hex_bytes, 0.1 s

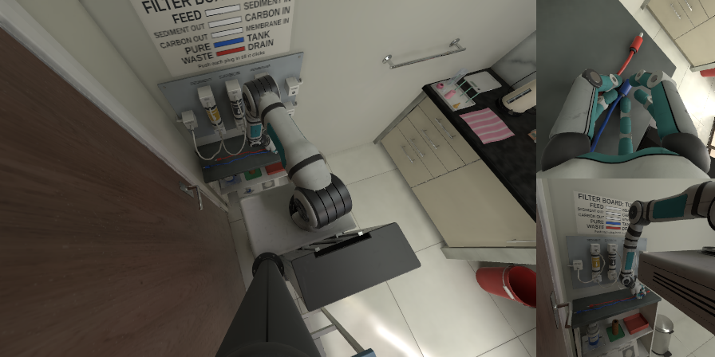R 86 986 616, 64 71 31, 22 22 -95, 29, tips 0 -23 146, 21 -7 147, 13 18 147, -13 18 146, -20 -8 146. Base. Camera 1013, 0 93 36, 100 0 0

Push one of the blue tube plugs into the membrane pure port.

7FA80180B7FD7E77FEDC38008278007D38148007E67D87FF81A7E180082780D800800800800
